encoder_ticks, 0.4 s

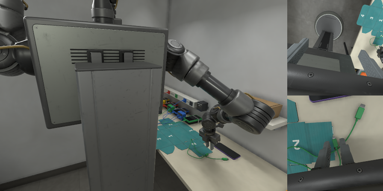R joints -56 32 37 107 -47 -49 124, 66 -615 70, 4 -30 -95, -99 -13 0, 21. L joints 162 -3 -103 112 -31 56 -130, 254 -58 640, 0 0 -100, 0 -100 0, 110. Torso joints 914. Base. Camera -451 87 653, 86 -40 -32, -41 -91 3
1414,2408,2464,3261,1509,1494,3457,21,3895,2010,874,3325,1697,2691,567,110,914,0,0,2048

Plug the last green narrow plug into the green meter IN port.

1411,2406,2465,3262,1512,1496,3454,21,3897,2011,878,3328,1698,2691,572,110,914,1,0,2048
